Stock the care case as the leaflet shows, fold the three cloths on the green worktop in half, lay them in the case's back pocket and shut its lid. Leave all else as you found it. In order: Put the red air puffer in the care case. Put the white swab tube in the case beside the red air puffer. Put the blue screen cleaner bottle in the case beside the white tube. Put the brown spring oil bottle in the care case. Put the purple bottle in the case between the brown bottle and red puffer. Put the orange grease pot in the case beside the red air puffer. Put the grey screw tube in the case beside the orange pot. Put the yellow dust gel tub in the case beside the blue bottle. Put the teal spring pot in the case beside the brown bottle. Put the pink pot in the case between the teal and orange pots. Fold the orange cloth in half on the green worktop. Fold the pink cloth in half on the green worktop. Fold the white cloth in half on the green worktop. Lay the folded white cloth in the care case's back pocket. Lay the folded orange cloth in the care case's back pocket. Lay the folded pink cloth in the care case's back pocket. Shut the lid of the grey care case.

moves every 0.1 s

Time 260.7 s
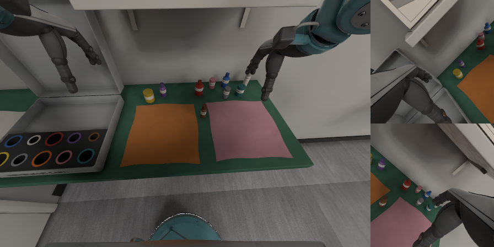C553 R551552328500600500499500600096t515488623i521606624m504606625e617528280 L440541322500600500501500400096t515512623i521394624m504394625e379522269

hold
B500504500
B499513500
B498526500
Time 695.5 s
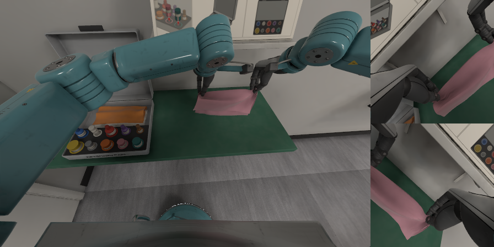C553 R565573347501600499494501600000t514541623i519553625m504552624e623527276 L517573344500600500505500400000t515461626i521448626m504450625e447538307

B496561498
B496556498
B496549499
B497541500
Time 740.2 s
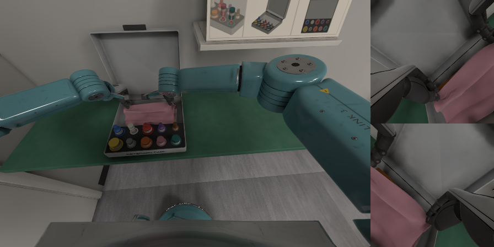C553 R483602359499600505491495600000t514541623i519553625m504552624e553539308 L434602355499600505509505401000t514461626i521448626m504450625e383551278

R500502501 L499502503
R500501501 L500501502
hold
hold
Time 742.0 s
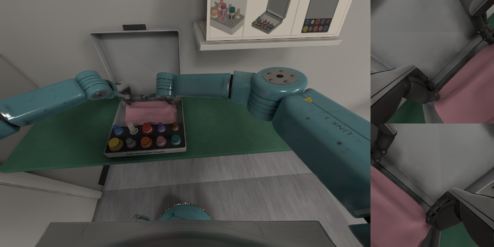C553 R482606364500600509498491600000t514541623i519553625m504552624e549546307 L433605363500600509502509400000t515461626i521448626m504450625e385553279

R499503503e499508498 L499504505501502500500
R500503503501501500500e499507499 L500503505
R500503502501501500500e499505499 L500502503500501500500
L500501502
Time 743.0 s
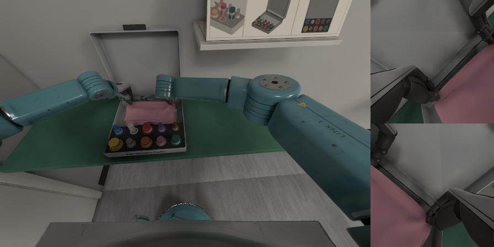C553 R482607365500599511500489599000t514541623i520553625m504552624e548549306 L433606365500599510500510401000t515461626i522448626m504450625e385553280

Rt501489501i501511500m500513501 L500499499501499500500t500506499i499490500m500488500
R500499500501499500500t500486501i500513500m500513501 L500500499501499500500t500510499i499484501m500486501
R501499500t500486502m500509501 L500500499t500512500i499488500m500489501
Rt500494501 Lt500506500i500495499m500495500
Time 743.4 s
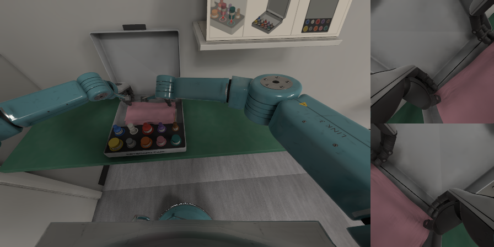C553 R482607365500599512499488599022t515529624i521565625m504565625e549548306 L433606365500599512501512401018t515469624i521435626m504437625e385554279

R500499499i500501500 L501499499i500501499m500499500
hold
hold
hold
L500500500501500500500
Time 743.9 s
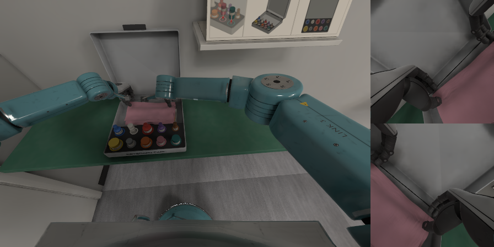C553 R482607365500599512499488599025t515527625i521567625m504566625e549548306 L433606364500599512501512401020t515471624i521436625m504436625e385554279

R500496500e500494499 L500496500e500499498
R500489500501500500500e499486497 L500490500e502499496
R500483500e498478495 L500483500e505496495
R500479499e497474494 L500479499e506493494
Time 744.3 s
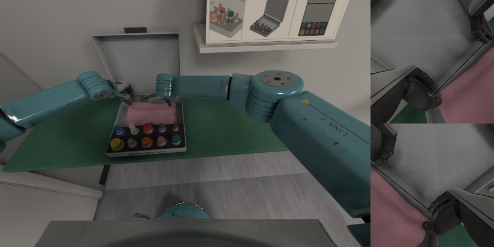C553 R482606366500599513499487599025t515527625i521567625m504566625e549546307 L433605366500599513501513401020t515471624i521436625m504436625e386556280

R500474500e497471494 L499475499e506490494
R500475500e497473493 L499476500e505488495
R500479500e497476493 L500478500e506487496
R500481500e497478493 L500480500e506487496
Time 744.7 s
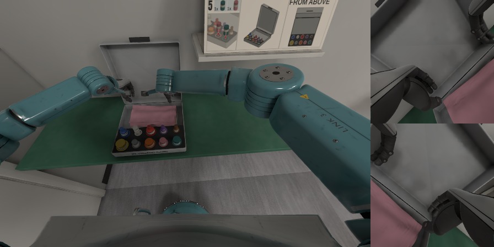C553 R482604370500599513499487599025t515527625i521567625m504566625e547544308 L433603370500599513501513401020t515471624i521436625m504436625e388560281

R500480500e497478493 L500480500e505486496
R500481499e497479493 L500481500e505486496
R500481500e497478493 L500481500e505485496
R500480500e496478494 L501480500e506485497
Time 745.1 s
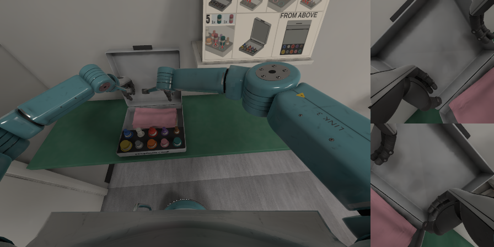C553 R482605373500599512499488599025t515527625i521567625m504566625e545543308 L433603373500599513501513401020t515471624i521436625m504436625e390563283

R500479500e497478494 L500480500e506485497
R500480500e497479494 L500480500e505485497
R500483500e496481494 L500482500e505486497
R500483500e496481494 L500482500e506486497
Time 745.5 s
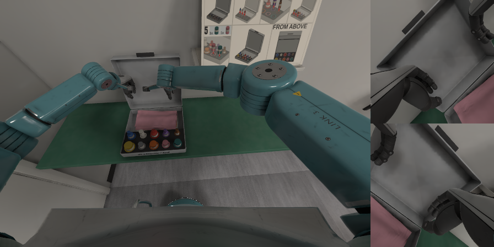C553 R482605376500599512499488599025t515527625i521567625m504566625e543543309 L433604376500599512501512401020t515471624i521436625m504436625e392565285

R500480500e496479494 L500481501e506486497
R500480501e496479494 L500481500e507486497
R500482500e495480494 L500482500e507487497
R500485500e495481494 L500486500e508488497
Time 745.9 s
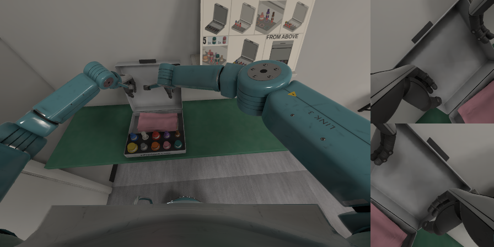C553 R482605379500599512499488599025t515527625i521567625m504566625e541543309 L433604379500599513501513401020t515471624i521436625m504436625e395568286

R500491500e495486495 L500491500e508494497
Le506501498
hold
hold
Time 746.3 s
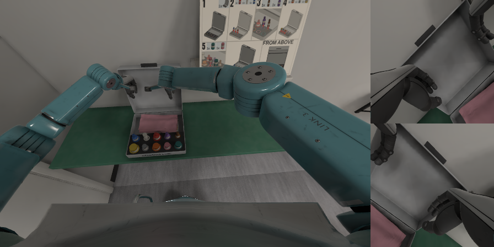C553 R482608380500599512499488599025t515527625i521567625m504566625e540544309 L433607380500599512501512401020t515471624i521436625m504436625e398571286

L500499500
hold
Rt500498500i500502500m500503500 Lt500502500i500498500m500498500
R501499499t500492500i500508500m500508500 L500499500
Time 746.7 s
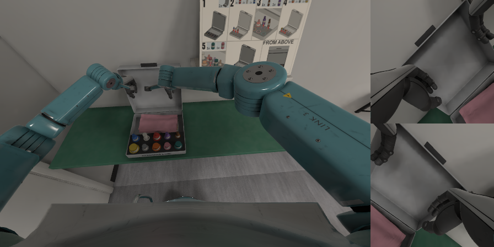C553 R482607380500599512499488599025t515527625i521567625m504567625e540544309 L433607380500599513501513401021t515471624i521436625m504435625e398571286

R502499496499499500500t500488500i500512500m500512500 L501497500500499500500i500498500
R505499493e514501503 L501495500
R506498489500499500500t500494500e519503504 L502493499
R508498486e524502503 L503491499499499500500
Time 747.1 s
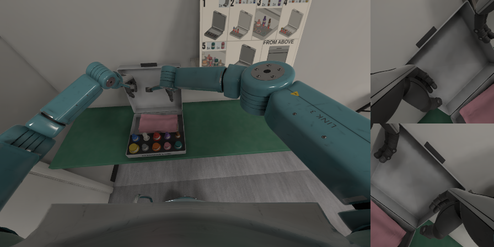C553 R483607377500599512498488599048t515516625i521578625m504579625e545544310 L433605380500599513501513401024t515473624i521434625m504434625e398571287

R509497483501498500500 L504488499
R511496480 L505486499500499500500
R514496477500498500500 L505486498500498500500
R517496474500498500500 L505483498499498500500
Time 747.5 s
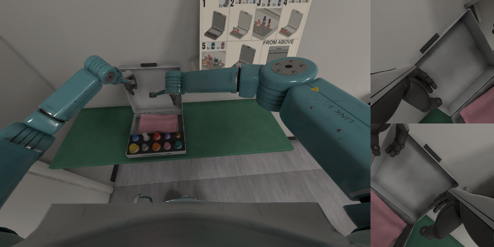C553 R488605369499599513495487599049t515515625i521579625m504579625e556542312 L435599379500599512504512401024t515473624i521434625m504434625e398569288

R520496474500498500500 L506481498499498500500
R523495476500498500500 L507479499499498500500
R526496478 L508477500499498500500
R528497481500500500500 L509476502499498500500
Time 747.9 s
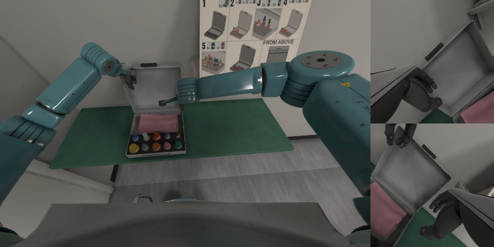C553 R498603358499599514493486599049t515515625i521579625m504579625e570539311 L438590378499599510507510401024t515473624i521434625m504434625e400566291

R530497485 L509477505
R532497488500501500500 L510478508498499500500
R532497489501501500500 L510479510
R532498489 L510481512498499500500
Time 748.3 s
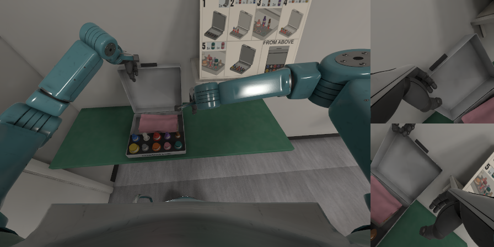C553 R511602352498599516494484599049t515515625i521579625m504579625e584537308 L442581381499600508508508401024t515473624i521434625m504434625e405561297

R532497489501501499500 L510482513
R532497490 L510483513499500500500
R532497490501502500500 L509485514499501500500
R532498489 L508489515499500500500
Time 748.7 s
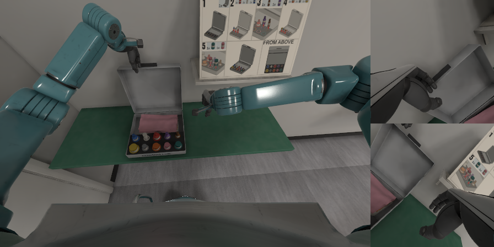C553 R525601348499598518496482598049t515515625i521579625m504579625e597536303 L446574387500600506509506401024t515473624i521434625m504434625e413555303

R531498489 L508492515499500500500
R529498490500501500500 L506496515499500500500
R527497491501501500500 L505499515
R525498492501501500500 L504501515500500500500
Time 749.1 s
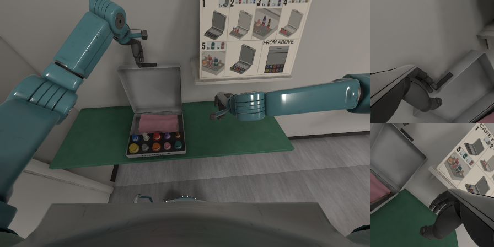C553 R538600344499598519497481598049t515515625i521579625m504579625e609535295 L449572394500600504509504400024t515473624i521434625m504434625e420550307

R523498493 L503502514
R521499493500501499500 L502502512500500500500
R518499494 L502502510
R515498495501501500500 L502502508
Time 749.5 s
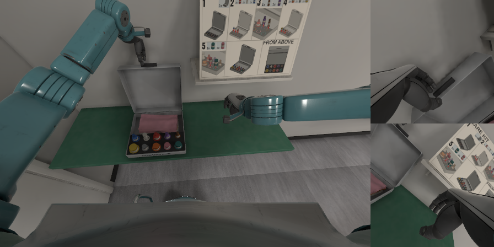C553 R547599341500598519498481598049t515515625i521579625m504579625e616535288 L450572399500600503509503400024t515473624i521434625m504434625e426546309

R513498496 L501502507
R511499496 L501501506500500500500
R509500497 L501500506
R506500498 L501500504
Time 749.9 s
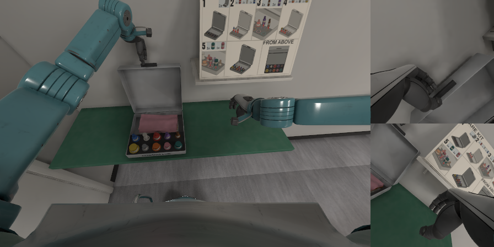C553 R552598339499598520499480598049t515515625i521579625m504579625e620535283 L451573402500600503508503400024t515473624i521434625m504434625e429544310

R504500499 L501501502
hold
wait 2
Lt500498500i500501500m500501500
L499501501t501493498i500504499m500503499
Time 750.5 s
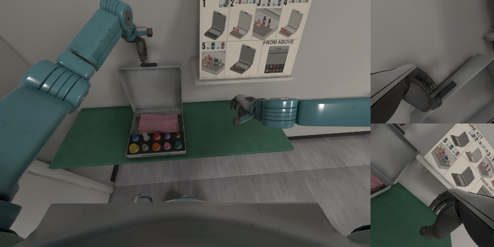C553 R553598339499598520499480598049t515515625i521579625m504579625e621535282 L451573402500600503509503400024t515472624i521434625m504434625e430544310

L499503501t500498500i500501500m500501500
L500504501t501494499i500503499m500502499
L500505500t501491498i500506499m500503499
L500506500t500502500i500500501m500501500
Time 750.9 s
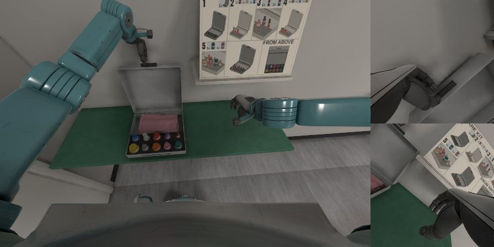C553 R553598339499598520499480598049t515515625i521579625m504579625e621535282 L451575403500600503509503400013t516465623i521438624m504437624e430544310

L500506501t499505501i500498501
L500506501
L500506501
L500505501
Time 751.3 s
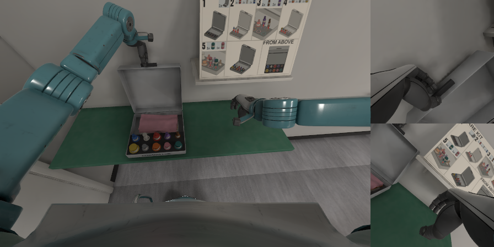C553 R553598339499598520499480598049t515515625i521579625m504579625e621535282 L451577403500600503509503400018t515470624i521437625m504437625e430546310

L500504501
L500503500
L500503500
hold
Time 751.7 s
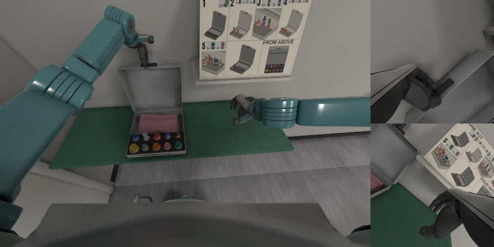C553 R553598339499598520499480598049t515515625i521579625m504579625e621535282 L451579403500600503509503400018t515470624i521436625m504437625e431546310

hold
hold
Lt500496500i500504500m500504500
Li500505500
Lt500496500i500505500m500504500
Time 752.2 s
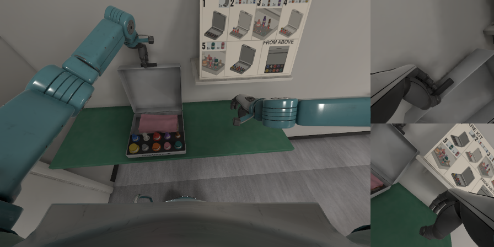C553 R553598339499598520499480598049t515515625i521579625m504579625e621535282 L451579403500600503509503400012t515467624i521440625m504440625e431546310

Lt500496500i500505500m500505500
Lt500501500i500505500
Lt500498499i500502499m500500499
Lt501492498i499505498m500501499
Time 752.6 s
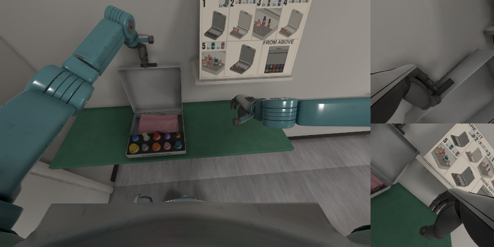C553 R553598339499598520499480598049t515515625i521579625m504579625e621535282 L451579403500600503509503400010t515467624i521443626m504442625e431546310

Lt501486496i499508496m500503498
Lt502484495i499510496
Li499510496m500505498
Lt501488496
hold
Li500509497
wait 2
L500500499
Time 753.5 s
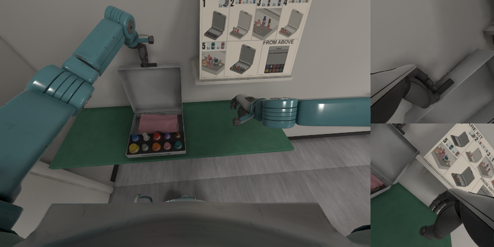C553 R553598339499598520499480598049t515515625i521579625m504579625e621535282 L451579403500600503509503400004t515462623i521444625m504443624e431546310

L500500497501500500500
L500499495502500500500
R500499500 L500499494502500500500
L501499492502500501500
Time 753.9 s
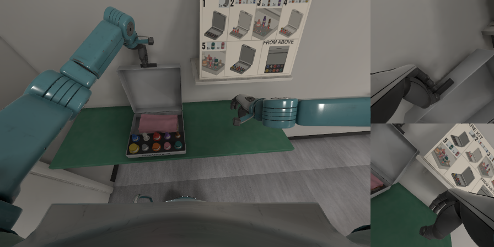C553 R553598339499598520499480598049t515515625i521579625m504579625e621535282 L451579402500600506509506401004t515462623i521444625m504443625e427549309

L501499490503500501500
L501498487504500500500e481510494
L501499485504500500500
L501499483504500500500
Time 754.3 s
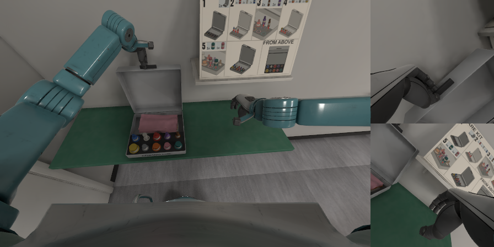C553 R553598339499598520499480598049t515515625i521579625m504579625e621535282 L451578397499599511509511401004t515462623i521444625m504443625e420554306

L501499482505500500500
L501500481506500500500
L501500480506500500500
L501500480505500501500
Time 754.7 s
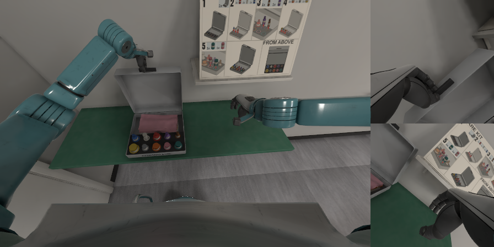C553 R553598339499598520499480598049t515515625i521579625m504579625e621535282 L452578389499598520509520402004t515462623i521444625m504443625e412560301

L501501480505500501500
L502502481505500500500
L501502480506500500500
L501503480506500501500
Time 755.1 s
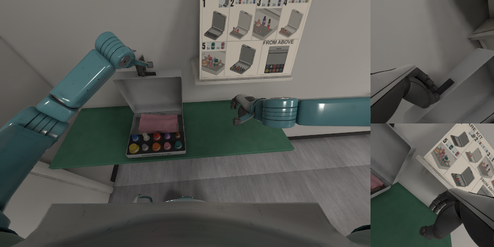C553 R553598339499598520499480598049t515515625i521579625m504579625e621535282 L453578380498596529508529405004t515462623i521444625m504443625e406565296

L501503481505500501500
L501504481505500500500
L501505480506500500500
L501505480506500501500
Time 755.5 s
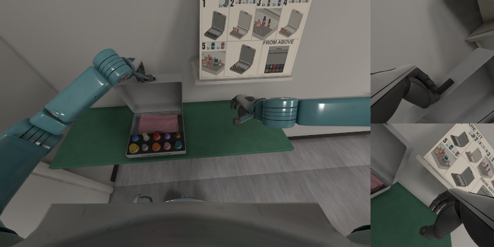C553 R553598339499598520499480598049t515515625i521579625m504579625e621535282 L453580372497593537508538408004t515462623i521444625m504443625e401570290

L501506481505500501500
L501506481505500500500e490506488
L501506481506500500500e490505487
R500500500 L501507482506500501500
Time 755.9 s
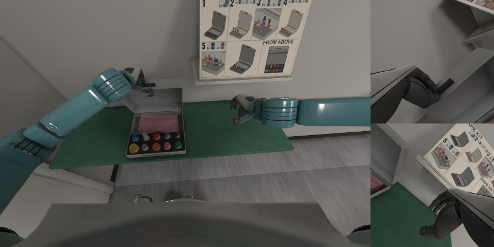C553 R553598339499598520499480598049t515515625i521579625m504579625e621535282 L454582364496589546508546411004t515462623i521444625m504443624e397573284

L501508482506500501500
L501508481505500501500
L501509482505500501500
L501509482506500500500
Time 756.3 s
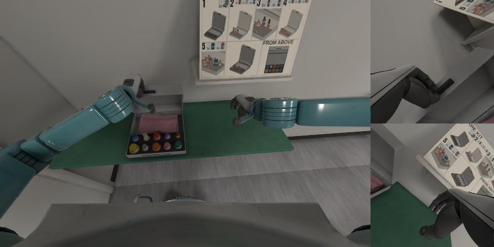C553 R553599339499598520499480598049t515515625i521579625m504579625e621535282 L455585357495585553507553416004t515462623i521444625m504443624e395577279

L501510482506500500500
L501510483506500501500
L501510485505500501500
L501509486505500500500
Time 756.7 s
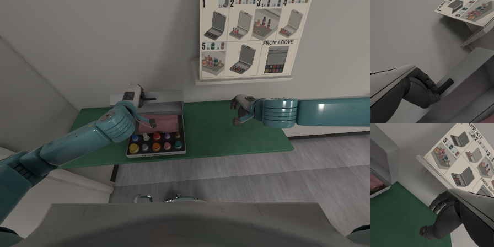C553 R553599339499598520499480598049t515515625i521579625m504579625e621535282 L455589350495579561507561421004t515462623i521444625m504444624e393581272

L501509488504500500500
L500508490503500500500
L500507491503500501500e497502494
L500506493503500501500
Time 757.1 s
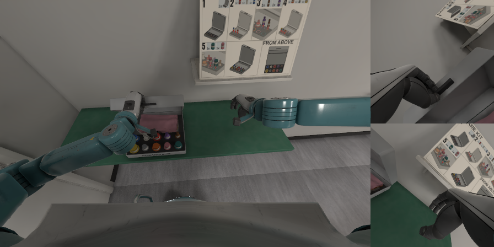C553 R553599339499598520499480598049t515515625i521579625m504579625e621535282 L456592345494576565506565425004t515462623i521444625m504444624e392583268

L500505495502500500500
L500504496501500500500
hold
L500501500
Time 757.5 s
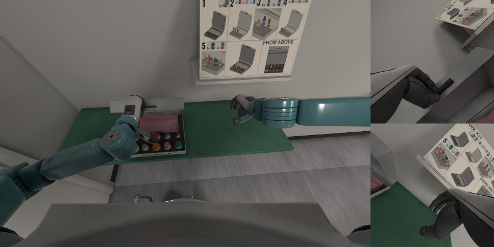C553 R553598339499598520499480598049t515515625i521579625m504579625e621535282 L456593343494574567506567426004t515462624i521445625m504444624e392584266

hold
hold
L499501499501500500500
L500502498
L500504497501500500500
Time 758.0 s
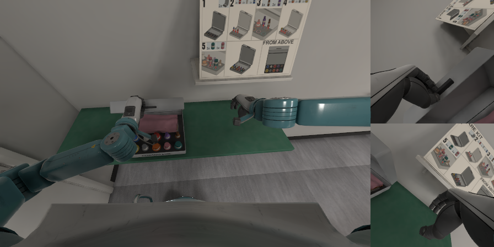C553 R553598339499598520499480598049t515515625i521579625m504579625e621535282 L456594342494573568506568427004t515462624i521445625m504444624e391584266

L500505495502500500500
L500506493503500500500
L500507493503500500500
L500509491503500500500
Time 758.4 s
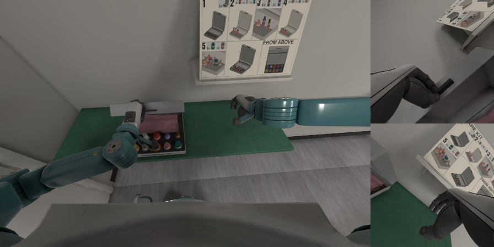C553 R553598339499598520499480598049t515515625i521579625m504579625e621535282 L456596339494570571506571430004t515462624i521445625m504444624e391586263

L500510489504500501500
L501512488505500501500
L501513488506500500500
L500514487506500500500
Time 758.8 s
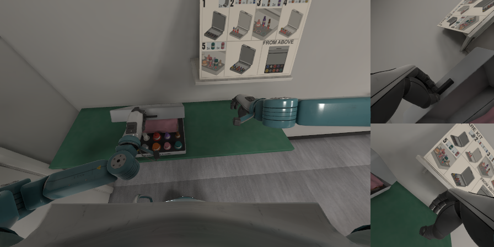C553 R553598339499598520499480598049t515515625i521579625m504579625e621535282 L457601334494564576506577436004t515463624i521445625m504444624e391588258

L500515487505500501500
L501515488505500501500e501504492
L501515489506500500500t500488495
L500516489506500500500
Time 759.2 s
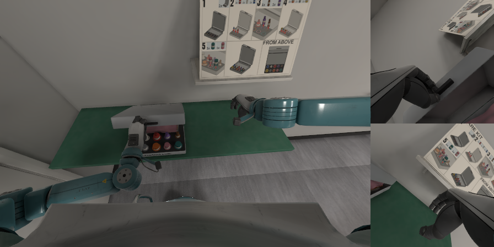C553 R553598339499598520499480598049t515515625i521579625m504579625e621535282 L457607329494557582505582443004t515463623i521445625m504444624e392590253

L500516489505500501500
L500516490505500501500
L500517490506500500500
L500517490506499500500
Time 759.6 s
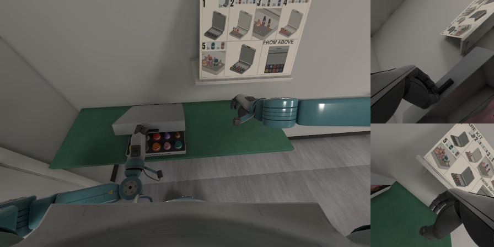C553 R553598339499598520499480598049t515515625i521579625m504579625e621535282 L457614324493550586504587450004t515463623i521445625m504444624e393593249

L500517491505499500500
L500517492505500501500
L500517492506500501500
L500517493506500500500
